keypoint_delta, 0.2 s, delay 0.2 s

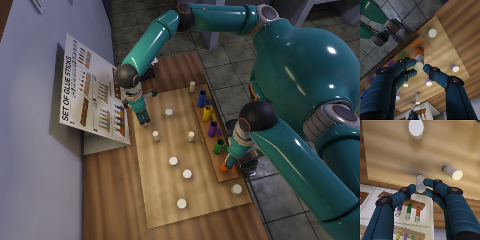R -162 686 400, 1 100 -1, 48 -1 -88, 13, tips 0 -16 145, 12 15 146, -12 14 146. L 151 591 204, -1 100 0, -46 0 -89, 12, tips 0 15 145, 12 -16 146, -12 -13 146. Base. Camera 780, -1 87 49, 100 1 0

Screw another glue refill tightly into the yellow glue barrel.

R583443508497499478502499520t500513495i500489496m500488496 L500500500506499511495499489t500487494i500512495m500508497
